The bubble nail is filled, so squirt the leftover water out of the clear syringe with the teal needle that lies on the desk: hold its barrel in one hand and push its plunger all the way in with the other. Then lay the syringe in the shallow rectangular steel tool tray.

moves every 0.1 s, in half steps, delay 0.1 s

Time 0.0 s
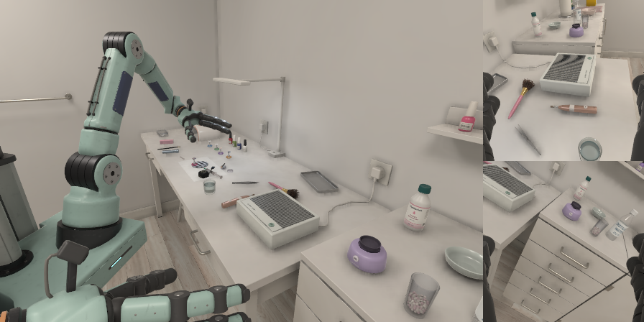C522 R489573314577530557564458436153t500408677i515590678m485590678e377485274 L475567495570529435431504428152t500592677i515409678m485409678e411491473

hold
Rt500504500i500497500m500497500 L498502504503500503500t500496500i500504500m500504500
Rt500507500i500493500m500493500 L499508511506500508500t500493500i500508500m500508500
Rt500510500i500490500m500490500 L499512521512500511500t500490500i500510500m500510500
Rt500510500i500490500m500490500 L499516527515500516500t500489500i500510500m500510500
Rt500509500i500490500m500490500 L498520532519500521500t500491500i500510500m500510500
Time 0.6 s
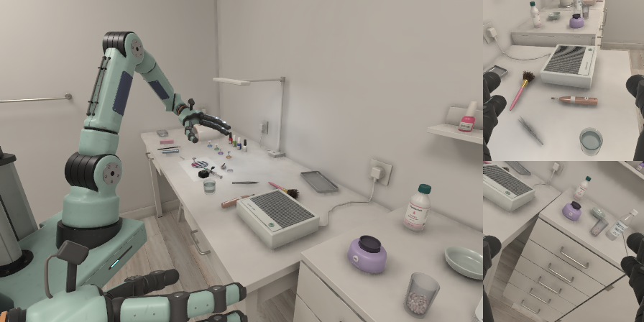C522 R489573314577530557564458436142t500417677i515581679m485581679e377485274 L475569498568537437431504428142t500583677i515419678m485419678e411491473

Rt500507500i500489500m500489500 L499524534523500525500t500493500i500511500m500511500
Rt500506499i500490499m500490499 L499526537525498528500t500494500i500511500m500511500
Rt500506499i500490499m500490499 L497528538528498529500t500494500i500511500m500511500
Rt500506500i500490500m500490500 L499530537528500529500t500494500i500511500m500511500
Rt500507500i500489500m500489500 L499532534528500531500t500493500i500511500m500511500
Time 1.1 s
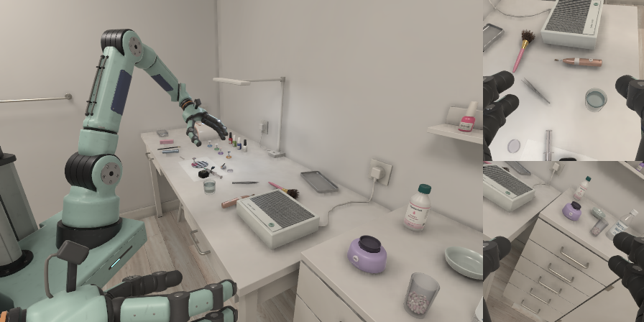C522 R489573314577530557564458436115t500429676i515565678m485565678e377485274 L474577508556564447430503429114t500572677i515435678m485435678e411489471

Rt500508500i500488500m500488500 L501534533528498531500t500492500i500511500m500511500
Rt500509500i500488500m500488500 L498534532529498530500t500491500i500511500m500511500
Rt500509500i500488500m500488500 L498538532529500530500t500491500i500512500m500512500
Rt500509500i500488500m500488500 L499540534529500530500t500491500i500512500m500512500
Rt500509500i500495500m500495500 L501546533528500529500t500491500i500512500m500512500
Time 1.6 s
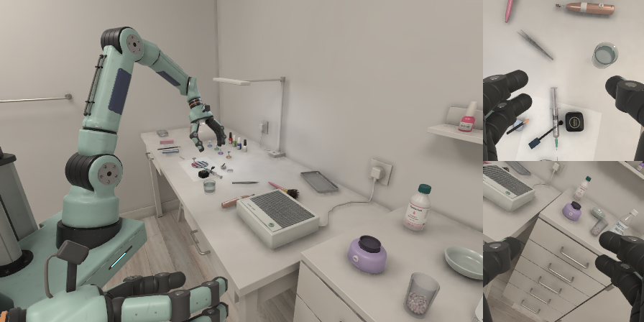C522 R489573314577530557564458436086t500440677i515548678m485548678e377485274 L473587517535587466429501429085t500559677i515452678m485452678e412488469

Rt500509500i500495500m500495500 L499548534528500529500t500491500i500512500m500512500
Rt500509500i500496500m500496500 L499554534528498529500t500491500i500512500m500512500
Rt500510500 L499558537529498530500t500490500i500512500m500512500
Rt500503500i500497500m500497500 L499560537527500527500t500489500i500512500m500512500
Rt500512498i500490498m500490498 L498560532522500524500t500489500i500506500m500506500
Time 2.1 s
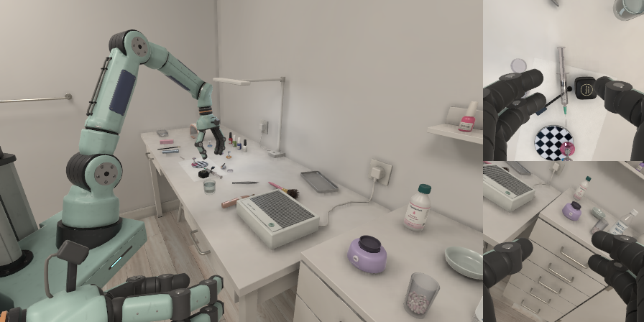C522 R489573314577530557564458436065t500454677i515541678m485541678e377485274 L473601527511599489430500429054t500546677i515469678m485469678e417491471

Rt500502500i500499500m500499500 L499556524517500517500t500489500i500505500m500505500
Rt500504500i500498500m500498500 L498550514510500510500t500489500
Rt500498501i500505501m500505501 L499538506507500505500t500488500
L497528503t500495499i500504499m500504499
L498516501t500489496i500509497m500509497
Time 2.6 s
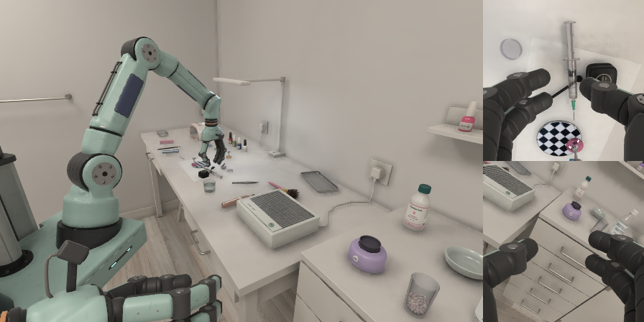C522 R489573314577530557564458436058t500459677i515539678m485539678e377485274 L472613532500600500430500429030t500528677i515476678m485476678e423495476

L499508498t500498500i500500499m500500499
Li500497501m500497501
hold
Lt500501500
L500504500i500499500m500499500
